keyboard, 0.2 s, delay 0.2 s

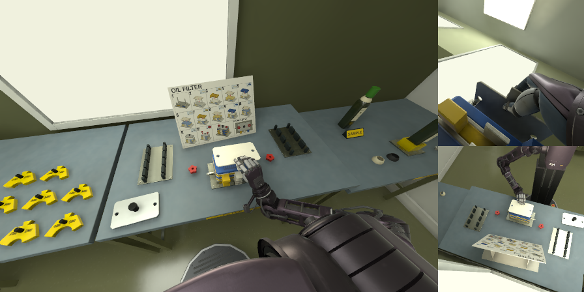R 67 450 302, -55 2 83, -12 -99 -6, 0, tips 12 34 104, 17 44 106, 1 42 104, -10 42 101, -23 40 91. Base. Head -20 50. Camera 600, 0 77 64, 100 0 0

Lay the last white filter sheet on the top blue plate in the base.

> f5 w1
